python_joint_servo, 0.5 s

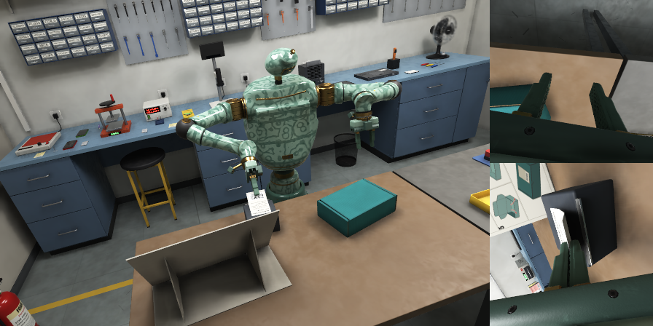R joints 106 53 -117 125 43 -74 25, 559 -219 108, 81 4 -58, -58 -3 -82, 0. L joints 97 74 -80 133 122 -112 95, 398 308 152, 21 1 -98, -1 100 1, 51. Torso joints 314. Base. Camera 1568 -283 785, -88 3 -47, 11 98 -14
right.servo_j([1.847, 0.925, -2.035, 2.179, 0.753, -1.287, 0.442])
right.gripper.move(0.000)
left.servo_j([1.697, 1.298, -1.390, 2.317, 2.135, -1.950, 1.660])
left.gripper.move(0.051)
torso.move(0.314)
base.move(0.000, 0.000, 0.000)

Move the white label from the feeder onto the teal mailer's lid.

right.servo_j([2.079, 0.893, -1.999, 2.095, 1.202, -1.257, 0.187])
left.servo_j([1.706, 1.295, -1.391, 2.313, 2.143, -1.955, 1.661])
torso.move(0.312)
